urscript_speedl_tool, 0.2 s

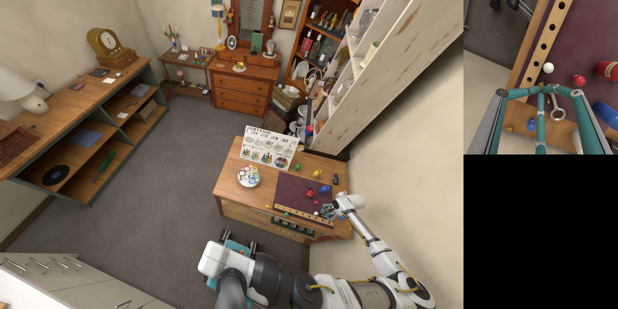R 637 1113 238, 0 100 0, 40 0 92, 4, tips 0 -8 200, 7 4 199, -7 4 199. Base. Camera 1971, -1 84 55, 100 1 0

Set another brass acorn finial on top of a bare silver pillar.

speedl(in_tool([-0.001, -0.001, 0.013, -0.01, -0.01, 1.00]), a=5)
rq_move(249)
set_thumb([0.000, 0.000, 0.000])
set_index([0.000, 0.000, 0.000])
set_middle([0.000, 0.000, 0.000])
set_base([0.000, 0.000, 0.00])
